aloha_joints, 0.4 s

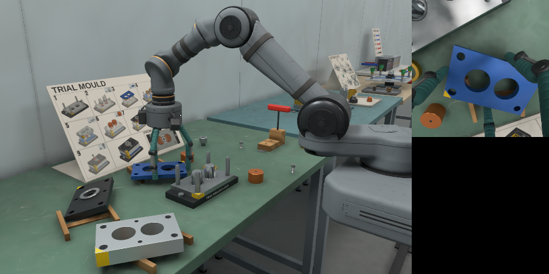R joints -31 17 41 83 -18 66 -21, 609 181 24, 0 0 -100, -29 96 0, 112. Torso joints 698. Base. Camera -61 819 411, 60 -74 -30, -78 -63 -1
[-0.535, 0.299, 0.709, 1.454, -0.309, 1.150, -0.373, 0.88, 0.698, 0.000, 0.000, 0.000]

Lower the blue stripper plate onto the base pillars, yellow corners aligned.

[-0.529, 0.290, 0.676, 1.432, -0.330, 1.214, -0.365, 0.80, 0.698, 0.000, 0.000, 0.000]
